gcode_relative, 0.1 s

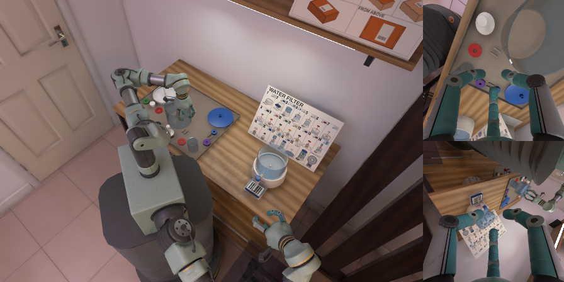R 354 -248 300, -1 77 -64, -1 64 77, 40, tips 0 -28 147, 24 14 147, -24 14 147. L 258 456 160, 0 0 -100, -6 100 0, 34, tips 0 25 146, 22 -13 146, -22 -12 146. Base. Camera 68 -513 1268, 19 56 -81, 94 -35 -2

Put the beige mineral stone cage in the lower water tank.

T2 G91 G1 X-21.2 Y5.7 Z-4.0 A-0.1 B-0.2 C0.4 S33.6
